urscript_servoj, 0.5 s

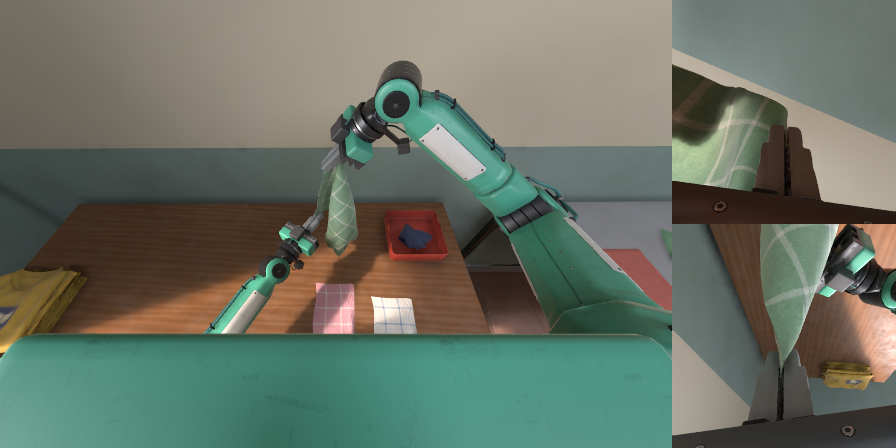R joints 64 24 -51 112 76 -87 159, 539 19 1195, 14 57 -81, -98 -5 -21, 2. L joints -3 18 -28 108 59 -3 -45, 562 55 972, 83 -56 8, 56 83 2, 2. Torso joints 757. Base. Head 0 54. Camera 128 0 1538, 58 0 -81, 0 -100 0
servoj([1.1232, 0.4179, -0.8925, 1.9576, 1.3250, -1.5199, 2.7749]) # right
rq_move(251) # right
servoj([-0.0462, 0.3072, -0.4947, 1.8838, 1.0273, -0.0515, -0.7932]) # left
rq_move(251) # left
set_torso([0.757])
set_base([0.000, 0.000, 0.0000])
set_head([0.0005, 0.9485])

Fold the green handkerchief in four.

servoj([1.1117, 0.4062, -0.8675, 1.9529, 1.3475, -1.4925, 2.7842]) # right
rq_move(254) # right
servoj([-0.0905, 0.3014, -0.2709, 2.0556, 0.9093, -0.5416, -0.7227]) # left
rq_move(249) # left
